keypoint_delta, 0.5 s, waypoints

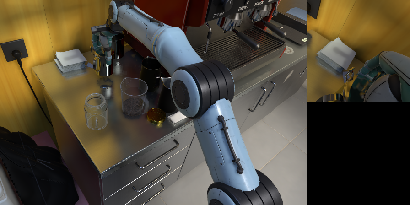R -150 573 849, 0 100 -2, -58 1 81, 73, tips 18 4 149, 26 94 149, 5 95 149, -15 89 144, -33 91 130. Camera 688, 8 70 71, 99 -12 0

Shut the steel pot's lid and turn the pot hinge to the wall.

R470500454442501499559499505t501522500i499485498m500493499r500500500l500501500
